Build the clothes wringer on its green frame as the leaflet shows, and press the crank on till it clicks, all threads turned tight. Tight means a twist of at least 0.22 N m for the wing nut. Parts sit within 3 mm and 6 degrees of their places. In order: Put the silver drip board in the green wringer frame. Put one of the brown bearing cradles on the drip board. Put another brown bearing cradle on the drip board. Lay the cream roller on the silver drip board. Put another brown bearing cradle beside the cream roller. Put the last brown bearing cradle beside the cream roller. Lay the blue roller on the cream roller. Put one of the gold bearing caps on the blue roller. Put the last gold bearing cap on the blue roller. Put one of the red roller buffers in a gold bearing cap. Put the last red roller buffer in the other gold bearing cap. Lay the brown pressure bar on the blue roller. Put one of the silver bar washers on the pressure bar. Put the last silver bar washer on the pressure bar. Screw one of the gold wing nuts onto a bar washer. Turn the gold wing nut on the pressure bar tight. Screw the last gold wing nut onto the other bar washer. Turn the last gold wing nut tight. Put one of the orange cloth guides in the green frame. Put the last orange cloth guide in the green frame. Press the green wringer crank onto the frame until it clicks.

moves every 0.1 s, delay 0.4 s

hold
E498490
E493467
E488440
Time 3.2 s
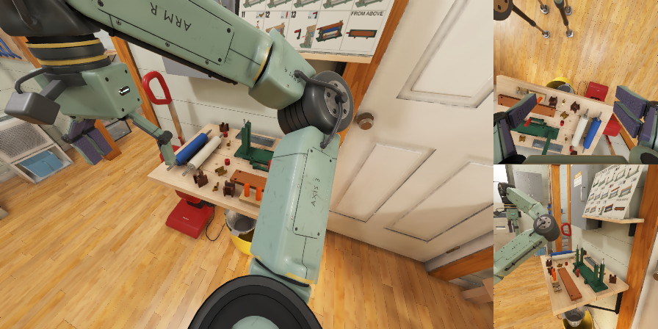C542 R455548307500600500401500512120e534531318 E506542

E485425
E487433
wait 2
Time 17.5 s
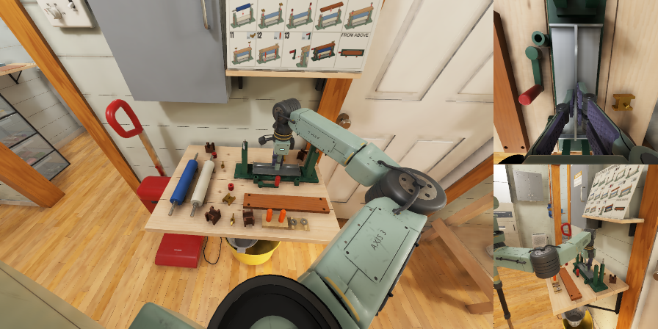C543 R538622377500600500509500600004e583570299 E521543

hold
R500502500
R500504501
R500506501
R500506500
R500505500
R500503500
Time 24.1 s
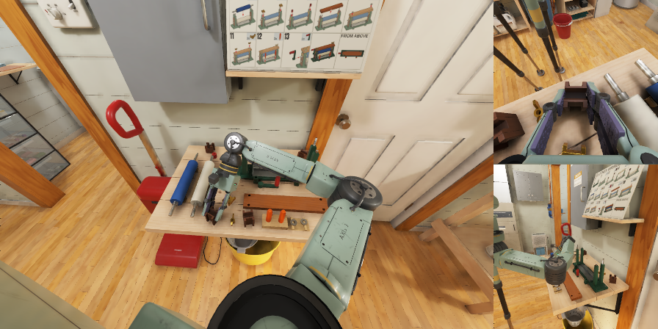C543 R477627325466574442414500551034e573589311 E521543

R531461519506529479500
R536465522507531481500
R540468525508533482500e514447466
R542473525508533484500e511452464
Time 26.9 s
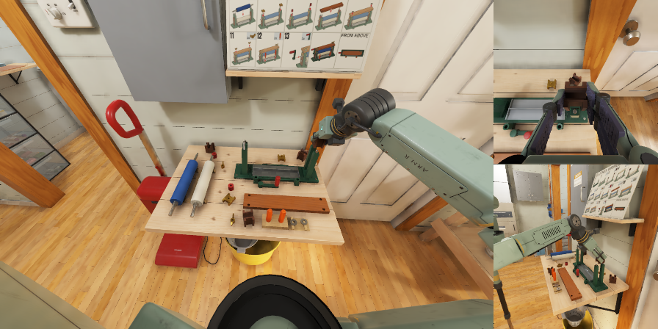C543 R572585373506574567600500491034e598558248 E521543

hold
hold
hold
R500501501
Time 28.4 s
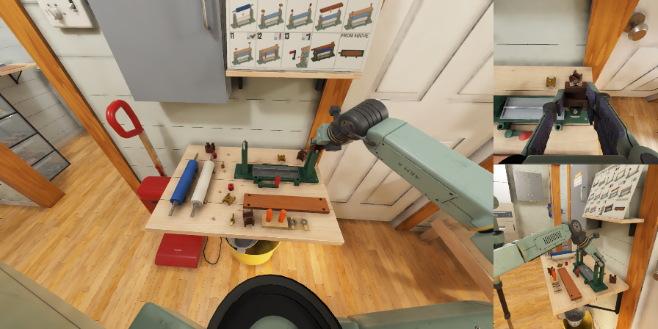C543 R571591373505574567600500492034e599561249 E521543

R500532500
R500532500
R500528500
R500521500
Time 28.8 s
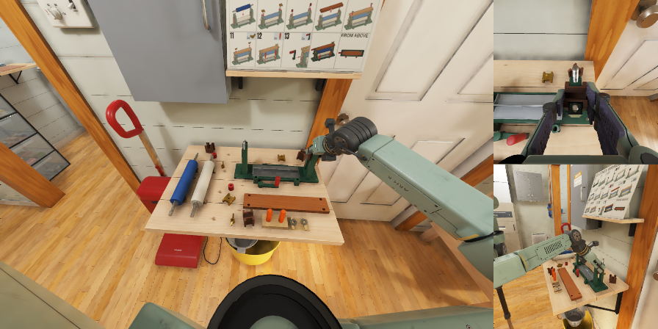C543 R571602373505574567600500492034e600567248 E521543

R500514500
R500510500
R500506500
R500503500
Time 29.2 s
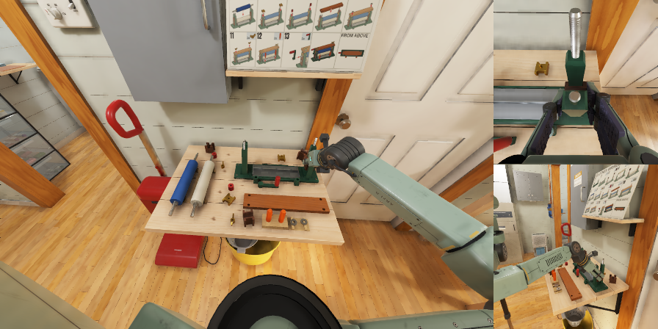C543 R571615373505574567600500492034e601574248 E521543

hold
hold
R500500500500500500510
R500500500500500500508
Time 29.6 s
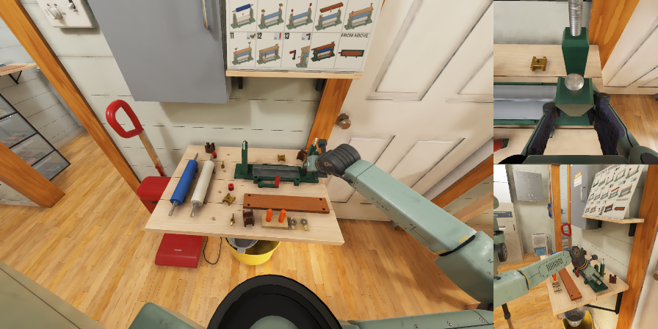C543 R571620373505574567600500492034e601576248 E521543

hold
hold
hold
hold
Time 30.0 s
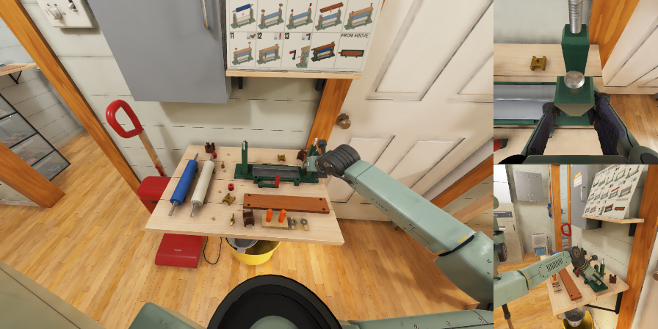C543 R571620373505574567600500492036e601576248 E521543

R500494494
R499488488500500500504
R499482483500501500500
R498480480501503499500
R495480474503511495500
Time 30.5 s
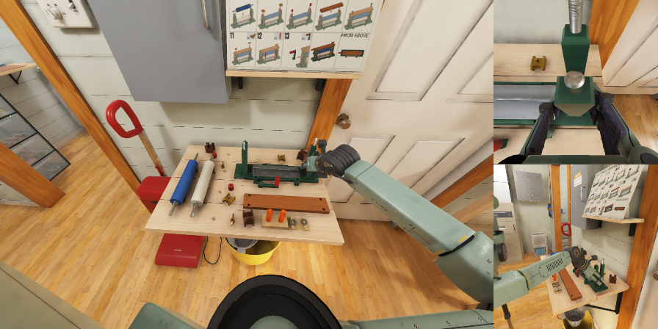C543 R571620373505574567600500492042e601576248 E521543

R490483469505519492500
R480489474506523492500
R473496486507524494500
R466502502506523496500
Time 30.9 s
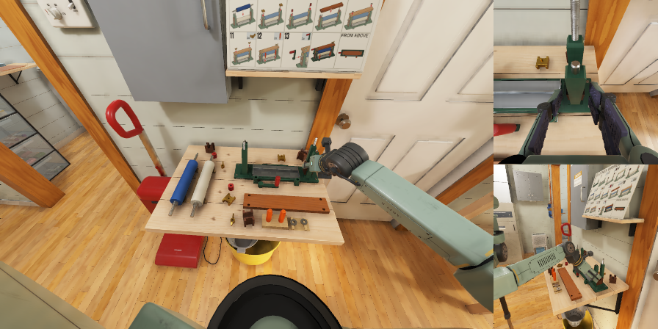C543 R571612365509573568599499489046e601573242 E521543

R463504516505522498500
R466506528503519500500
R473506535501516501500
R485506540500512502500
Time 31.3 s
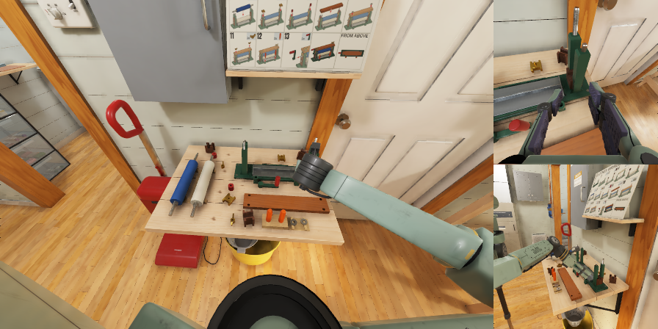C543 R562609357538565566590492457046e600567246 E521543

R497505543500509503500
R511505542500506502500
R521504539500503501500
R529504536
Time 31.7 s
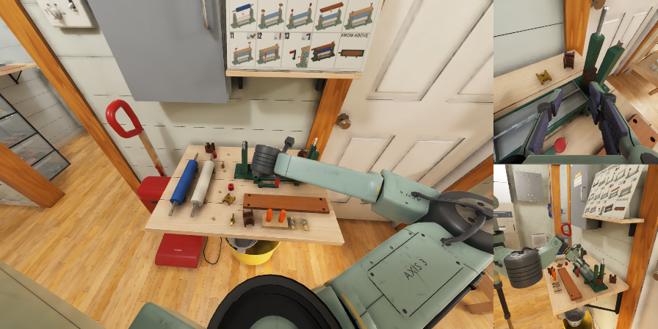C543 R549611369554562557576494435046e593567281 E521543

R532504531
R529503524
R522502517e501499498
R515502510
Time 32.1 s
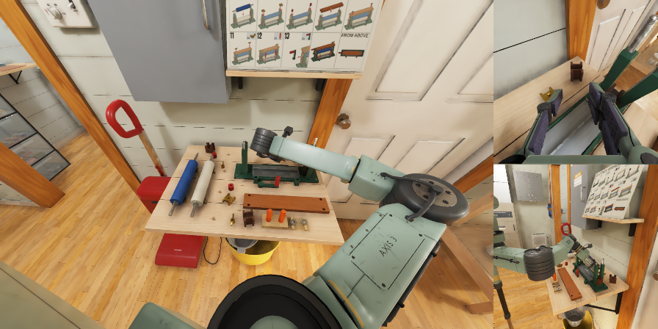C543 R555613386557564551570495429046e587569294 E521543

R510501506
R506501503500500500500
R504500502
hold
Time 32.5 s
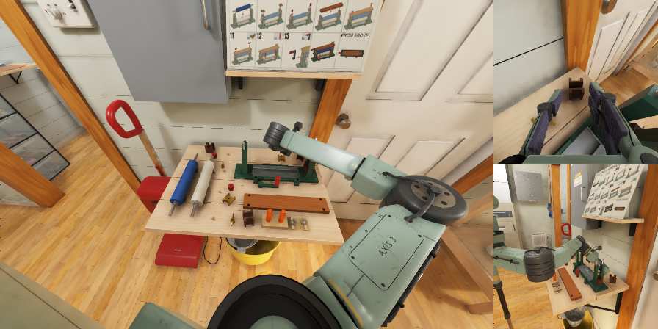C543 R565614395557564552570495429046e587570293 E521543

hold
hold
R504509504
R508517508
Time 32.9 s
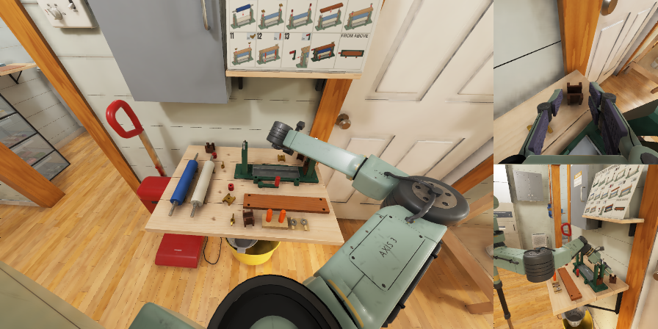C543 R567614397557564552570495429046e587570293 E521543

R510523510
R510522510
R507518507
R505513505
R503507503
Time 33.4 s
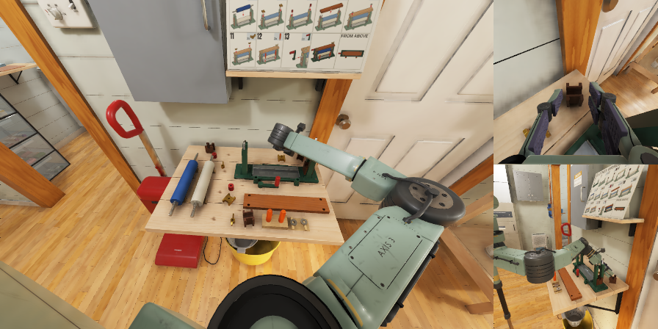C543 R569617398557564551570495429046e587572293 E521543

R502503502
hold
hold
R500500500500500500480
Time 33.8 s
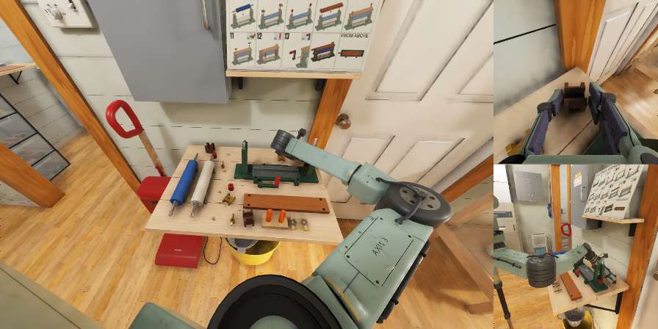C543 R573626401557564552570495429046e587576294 E521543

hold
hold
hold
hold
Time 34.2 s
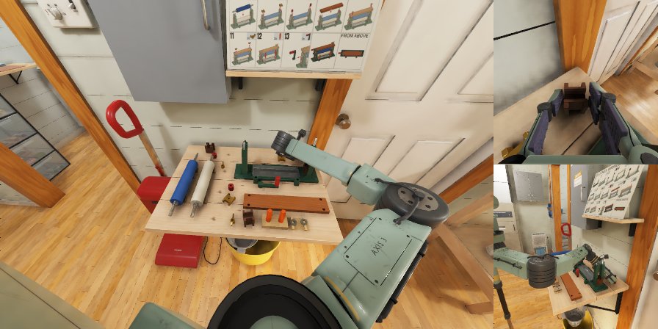C543 R573627402557564552570495429046e587577295 E521543

hold
hold
hold
R499490499
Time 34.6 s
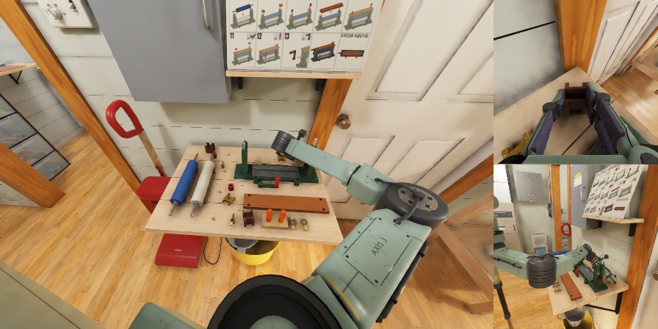C543 R573627402557564552570495429034e587577295 E521543

R496478499
R488465498
R479458496
R470453493
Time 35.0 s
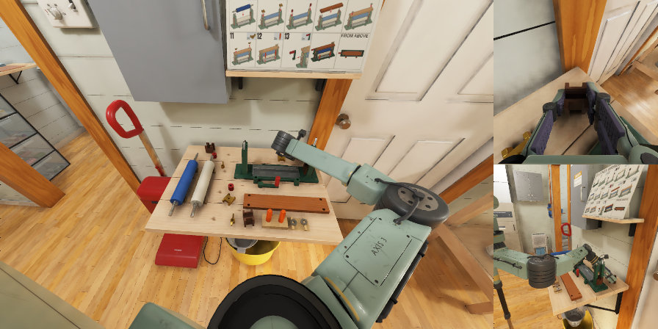C543 R573627402557564552570495429034e587577295 E521543

R463450491
R457451488
R454454486
R451457484
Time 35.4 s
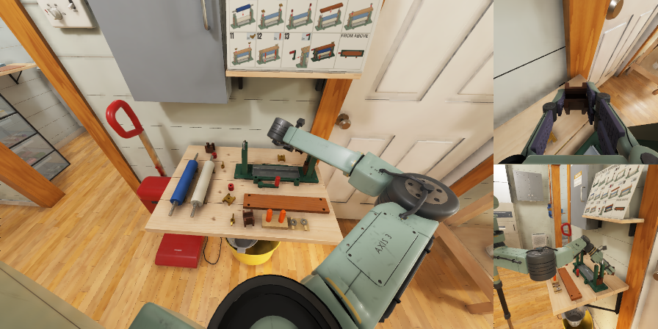C543 R567611401557564552570495429034e586570295 E521543

R450461482500499500500
R447465480498492501500
R446469479497484502500
R444475478497476503500
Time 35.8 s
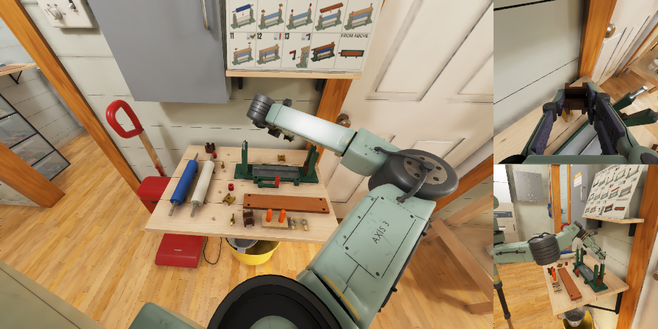C543 R548591395557564552570495429034e580559300 E521543

R442481477498469503500
R448492480501466502500
R458503484504468502500
R474516491503477501500
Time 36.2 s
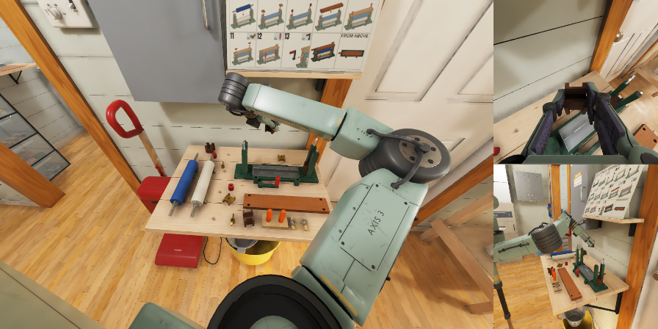C543 R526576387547566559580495441034e574551304 E521543

R487524496502487501500
R495526499501494501500
R499523500
R500518500
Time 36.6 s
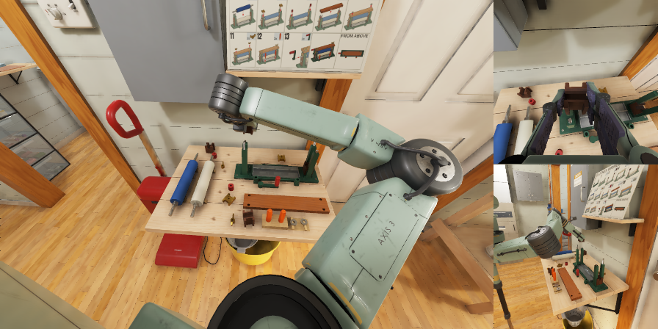C543 R508573380519566573597497477034e577554301 E521543

R500512500
R500507500
R500504500
hold
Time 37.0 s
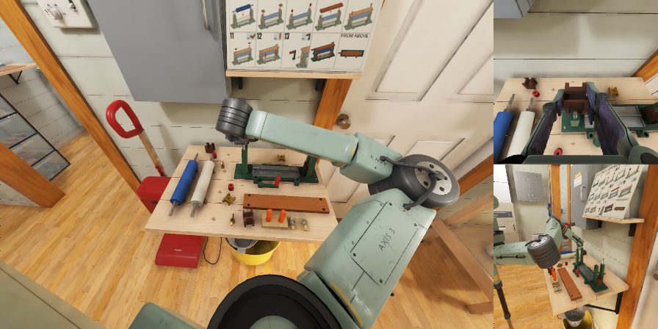C543 R504584379509564576599499489034e581561300 E521543

hold
hold
hold
hold
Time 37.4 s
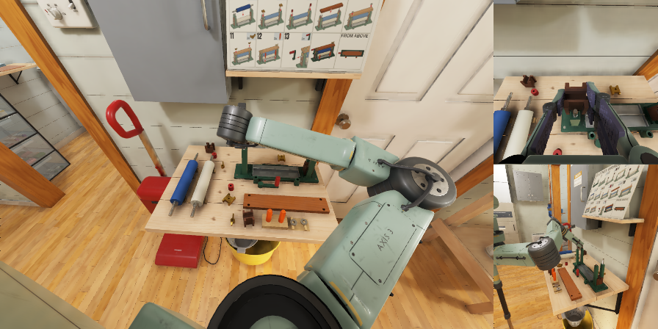C543 R504587379509564576599499489034e582563300 E521543

R500502501
R500503501501500500500
R500505501
R500505501
R500506501
R499507500
R500509499
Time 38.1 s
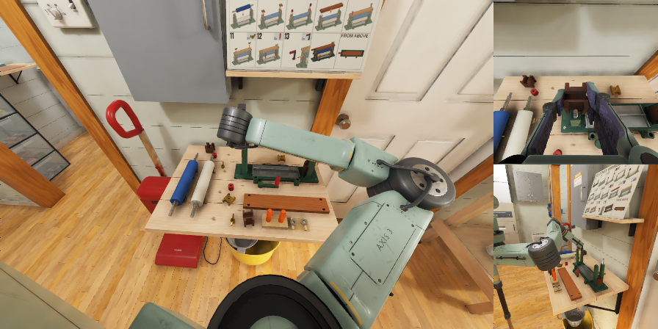C543 R504588379509564577599499489034e582563300 E521543

R500513500
R500522500
R500529500
R500533500
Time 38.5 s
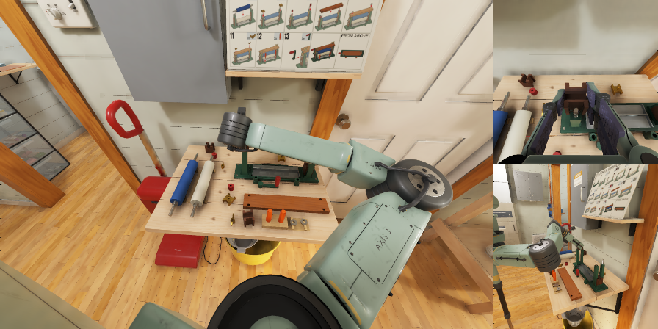C543 R504591380509564577599499489034e582565300 E521543

R500532500
R500534500
R500532500
R501528500
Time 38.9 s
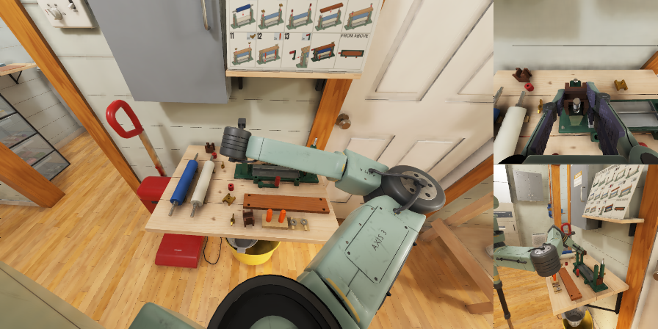C543 R504599380509564577599499489034e582569300 E521543

R501521500
R500514500
R500510500
R500506500
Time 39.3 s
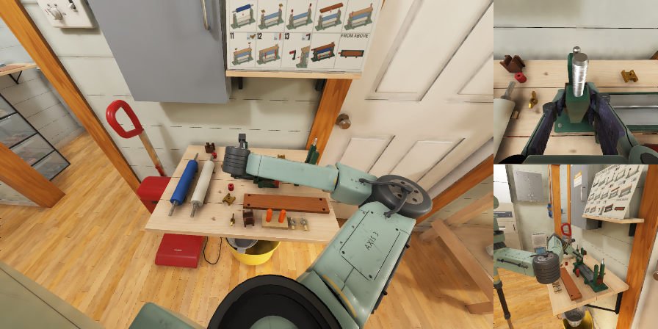C543 R504614380509563577599499489034e583577300 E521543

R500504500
hold
hold
R500500500500500500510
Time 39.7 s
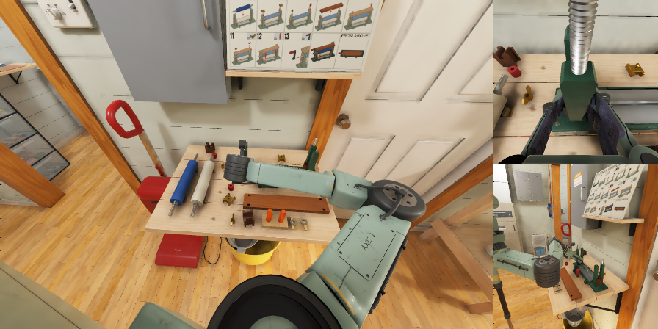C543 R504620380509564577599499489034e583581300 E521543

R500500500500500500508
hold
hold
hold
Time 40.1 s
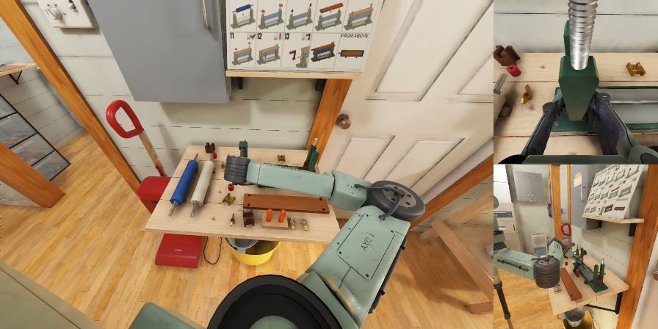C543 R504621380509563577599499489034e583581300 E521543

hold
R499495493
R499489486500500500514e504491496
R498483480
R498481475498500500500
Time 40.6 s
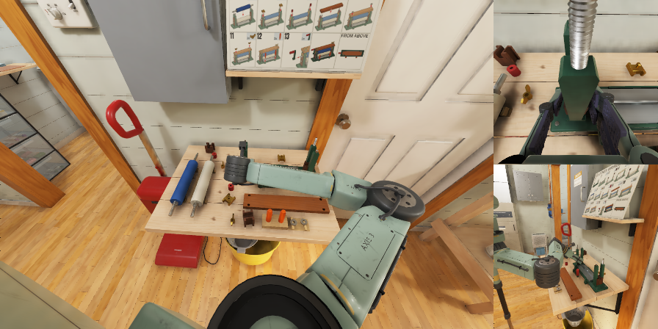C543 R504621380509563577599499489042e583581300 E521543

R496483464492500500500
R493486455486500500500
R480494454478500501500e487484516
R464503459472500502500e471483533
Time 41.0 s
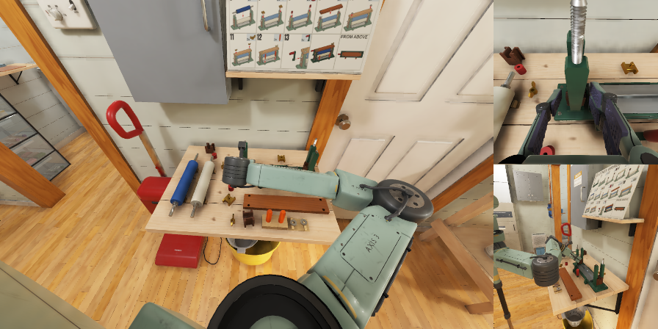C543 R503616373509564577599499489052e584579299 E521543

R447506474469500502500e453474546
R437506491468500502500e441479551
R437506507470500503500e437497548
R443506518473500504500
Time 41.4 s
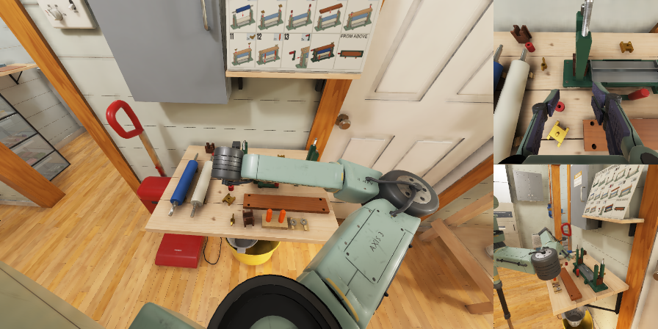C543 R497611355507580559599498490056e583573300 E521543

R460506521480500503500
R476505518487500503500
R487504514493500502500
R494504510496500501500
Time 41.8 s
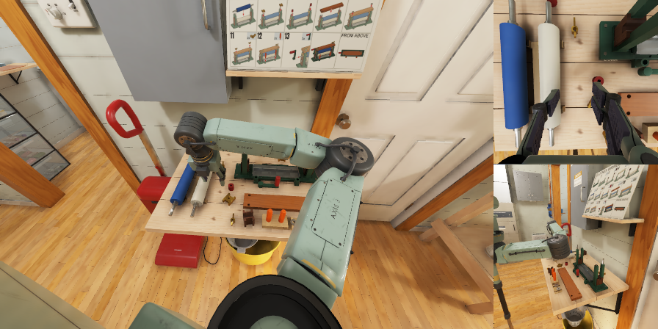C543 R475613352505597525600498491056e561566320 E521543

R497503506
R498502504499500501500
hold
hold
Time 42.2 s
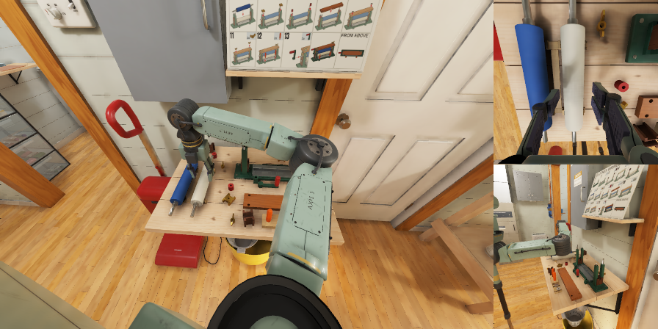C543 R463616360501600501600499491056e546569328 E521543

hold
R500508501501499500500
R499516501
R499518500
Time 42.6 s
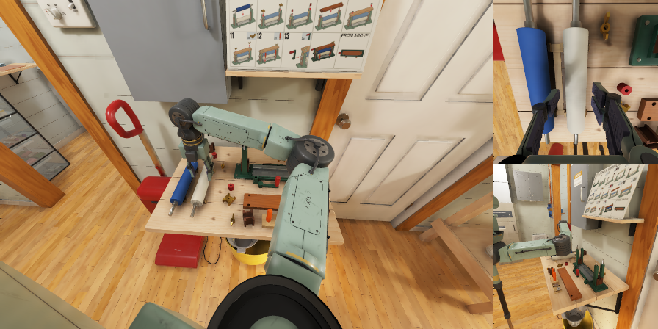C543 R462616362500600500600500491056e545570329 E521543

R500513500
R500508500
R500505500
R500502500
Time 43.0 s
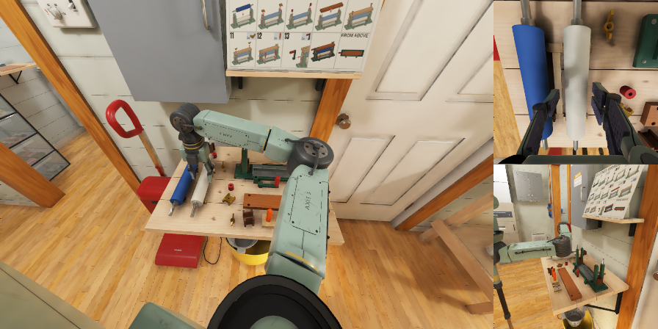C543 R462621362500600500600500492056e545572329 E521543

hold
R500499500500500500477
hold
R500500500
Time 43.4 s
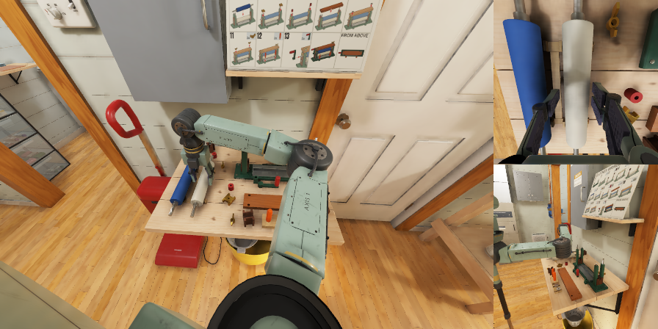C543 R462624362500600500600500492056e545574329 E521543

hold
hold
hold
hold
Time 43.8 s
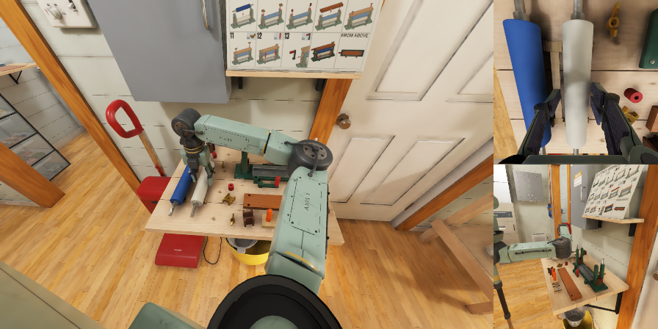C543 R462624362500600500600500492049e545574329 E521543

hold
hold
hold
R501488500
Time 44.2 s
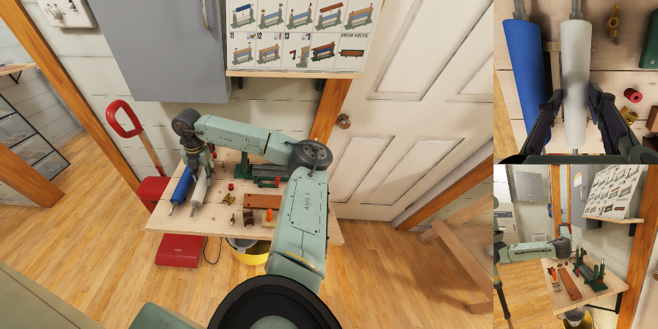C543 R462624362500600500600500492044e545574329 E521543

R503473501
R510455503501503500500e505468494
R519443504501506500500e512458488
R528439505502511500500
R534441506503517500500
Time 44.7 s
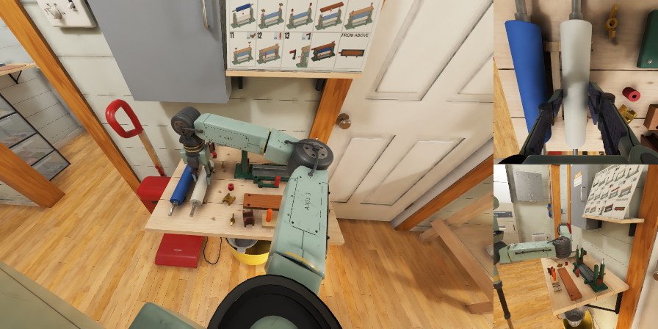C543 R462623362500600500600500492043e545573329 E521543

R540445508503522500500
R545448508503524501500
R549456509503526501500
R554463510504529501500
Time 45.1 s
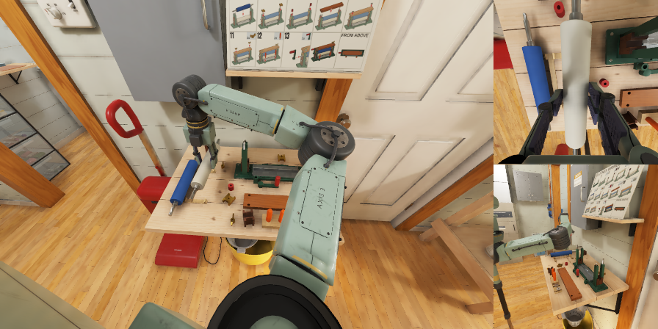C543 R469601363500600502599500483043e550559325 E521543

R558471510503532502500
R563478511504536502500e528492472
R562489512503536503500e526498474
R563498514503538503500
